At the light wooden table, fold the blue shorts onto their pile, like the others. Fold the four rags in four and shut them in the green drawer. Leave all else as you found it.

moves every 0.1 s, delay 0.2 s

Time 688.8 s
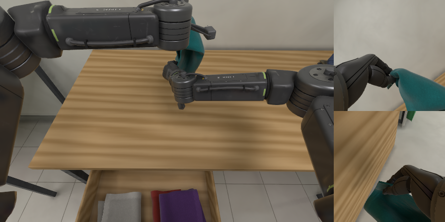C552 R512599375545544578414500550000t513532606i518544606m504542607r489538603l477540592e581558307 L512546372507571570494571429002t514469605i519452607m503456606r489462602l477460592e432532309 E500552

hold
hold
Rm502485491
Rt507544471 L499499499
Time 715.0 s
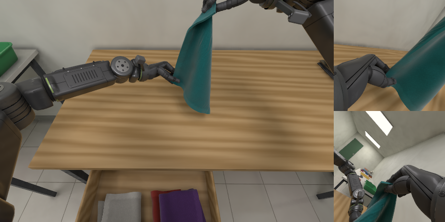C552 R524533348424564509436423508000t512536605i518544606m503542607r489538602l478539591e607559290 L512592360586541469466500406001t513471606i518457606m503458606r490462603l476460592e411565302 E500552

hold
hold
hold
Lt506458473
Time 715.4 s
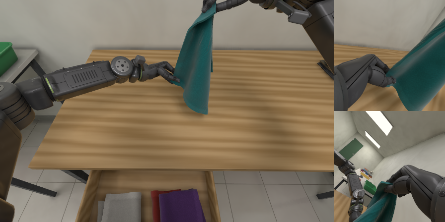C552 R524533348424564509436423508000t512536605i518544606m503542607r489538602l478539591e607559290 L512592360586541469466500406000t513469605i518456606m505459605r490462602l476460592e411565302 E500552

hold
hold
hold
hold
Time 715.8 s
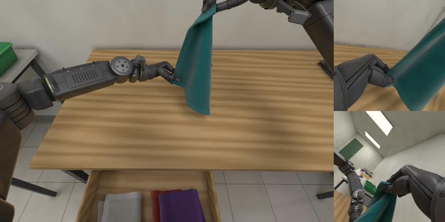C552 R524533348424564509436423508000t512536605i518544606m503542607r489538602l478539591e607559290 L512592360586541469466500406000t513469605i518456606m505459605r490462602l476460592e411565302 E500552

hold
hold
hold
hold
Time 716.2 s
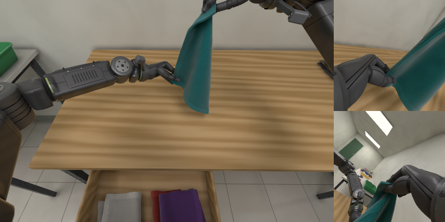C552 R524533348424564509436423508000t512536605i518544606m503542607r489538602l478539591e607559290 L512592360586541469466500406000t513469605i518456606m505459605r490462602l476460592e411565302 E500552

hold
Le501506499
Le502513498
Le502519496
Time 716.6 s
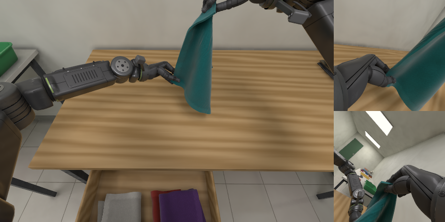C552 R524533348424564509436423508000t512536605i518544606m503542607r489538602l478539591e607559290 L512592360586541469466500406000t513469605i518456606m505459605r490462602l476460592e411565302 E500552

R500500498 L498498499501500500500e501517496
R501501499498501499500 L494496499503499502500e497508496
R502502499496502499500 L490493498504499504500e493496497
R503503499494503499500 L487490497505498506500e489486497
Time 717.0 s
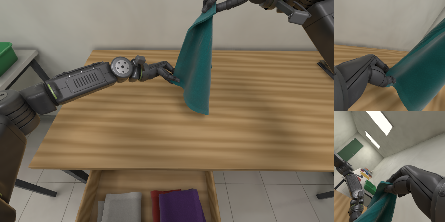C552 R525533348424564509436423509000t512536605i518544606m503542607r489538602l478539591e607559290 L511592360585542469466501406000t513469605i518456606m505459605r490462602l476460592e411570300 E500552

R503504499493503499500 L486488497506498507500
R504504500492503498500 L485487497507498508500
R504505500492504498500 L483487497508497509500
R504506501491504498500 L482486496509497510500
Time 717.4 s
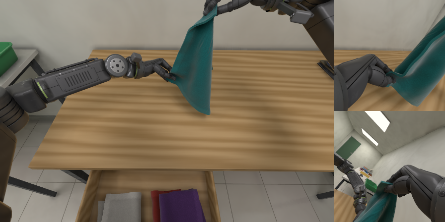C552 R526535348425566506436425518000t512536605i518544606m503542607r489538602l478539591e609559289 L507589360582550475468505405000t513469605i518456606m505459605r490462602l476460592e406564299 E500552

R504506500490505498500 L481485495509497511500
R505506500489505497500 L481483495510497511500
R505507500489505497500 L480483495510497511500
R505507500489505497500e505493495 L481483495510497512500
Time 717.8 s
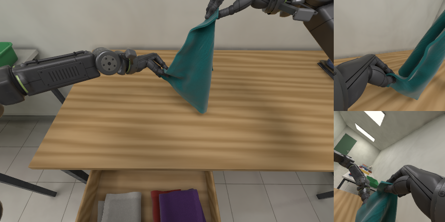C552 R528537349427568503435430530000t512536605i518544606m503542607r489538602l478539591e611558287 L500584359576563484471511405000t513469605i518456606m505459605r490462602l476460592e401553297 E500552

R504508501488506497500e505492495 L481483495510497512500e489474489
R504508501488506497500 L481483494511496513500
R504509501488507498500 L481483494511496513500
R503509500488507500500 L482482494511496513500
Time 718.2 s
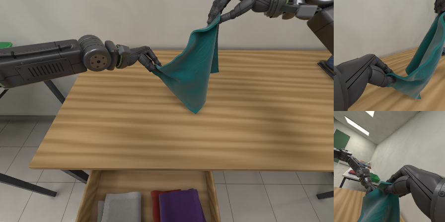C552 R529541349430571497435438544000t512536605i518544606m503541607r489538602l478539591e612555285 L493579358567574496473519406000t513469605i518456606m505459605r490462602l476460592e397544293 E500552

R504509500489508502500 L483482494511495513500
R504510500489508503500 L483482493511493513500
R504510500489508504500 L484482493511492513500
R503510500489508504500 L485482493510492512500
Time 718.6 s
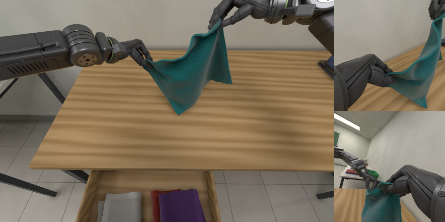C552 R531544350428569494441444558000t512536605i518544606m503541607r489538602l478539591e615555283 L486573357554584510475528407000t513469605i518456606m505459605r490462602l476460592e393540289 E500552

R503510500489508504500 L485483493510492512500
R503510500489508503500 L486484493510492511500e497488493
R503510500489508503500 L486484493510492511500e499486494
R503510499490508503500 L487484492509492511500e500486495
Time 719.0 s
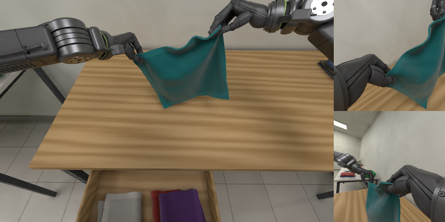C552 R532548350424565492450450570000t512537605i518544606m503541607r489538602l478539591e617556280 L480568355540588526479536409000t513469605i518456606m505459605r490462602l476460592e391537286 E500552

R502509499491508504500 L488484492509492511500e500488496
R502509500491507503500 L489486492508493510500
R502508500491506503500 L491487493508493510500
R502508500491506503500 L491488494507493509500
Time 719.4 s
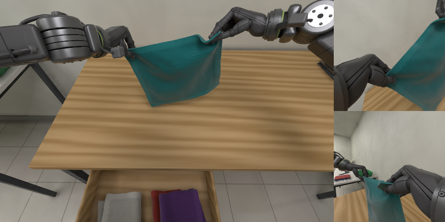C552 R533551351421560492459457580000t512537605i518544606m503542607r489538602l478539591e618556277 L475562353525589539483544412000t513469605i518456606m505459605r490462602l476460592e391532284 E500552

R501508499492506503500 L492488494507494509500
R501507499493506502500t508541472 L493489494507495508500
R501506499494505502500 L494490494506495507500
R501505500494504501500 L494492494505495506500
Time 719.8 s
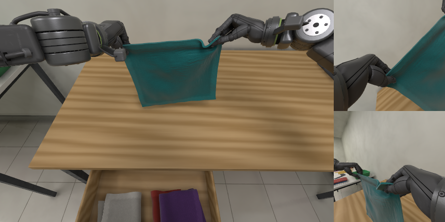C552 R533554351418556491466464587000t512537605i519544606m503542607r489538602l478539591e619555276 L472558352512587548484549414000t513469605i518456606m505459605r490462602l476460592e391530283 E500552

R501504500495503501500 L495493495504496505500
R501502499
hold
hold
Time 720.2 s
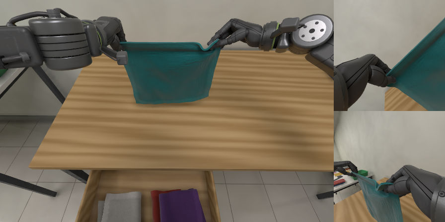C552 R533556351417554491470469590000t512537605i519544606m503542608r489538602l478539591e620555275 L471556351505585553485553416000t513469605i518456606m505459605r490462602l476460592e392528284 E500552

hold
hold
B498503500
B492509500
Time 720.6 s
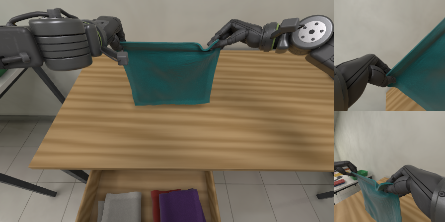C552 R533556351416554491470469590000t512537605i519544606m503542608r489538602l478539591e620555275 L471556351504585553485553416000t513469605i518456606m505459605r490462602l476460592e392528284 E500552

B484519500
B476529499
B470537499
B464543499
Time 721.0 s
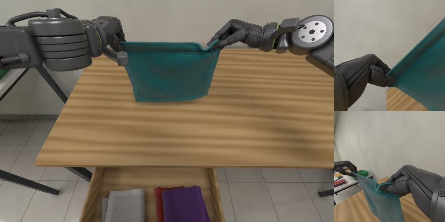C552 R532556350416554491470469590000t512537605i519544606m503542608r489538602l478539591e619555274 L470556350504585553485553416000t513469605i518456606m505459605r490462602l476460592e390528282 E500552

B460548500
B458552499
B457553499
B458551499
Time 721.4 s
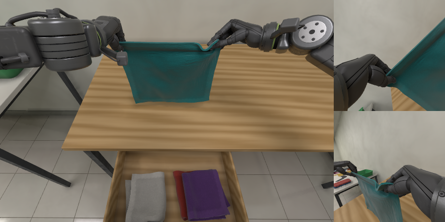C552 R533556351416554491470469590000t512537605i519544606m503542608r489538602l478539591e620555275 L470556350504585553485553416000t513469605i518456606m505459605r490462602l476460592e392528283 E500552

B460548499
B464544499
B469538499
B476529500
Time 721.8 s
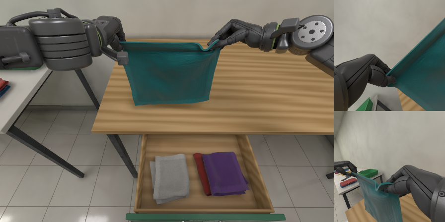C552 R533556351417554491470469590000t512537605i519544606m503542608r489538602l478539591e620555276 L471556351505585553485553417000t513469605i518456606m505459605r490462602l476460592e393528284 E500552

B484520500
L503500501500500501500 B492510500
hold
L502500501
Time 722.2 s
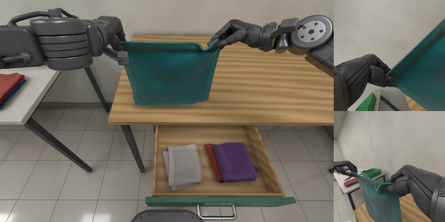C552 R533556351417555491470469590000t512537605i519544606m503542608r489538602l478539591e621555276 L471556351505585553485553417000t513469605i518456606m505459605r490462602l476460592e394528285 E500552

hold
hold
hold
hold
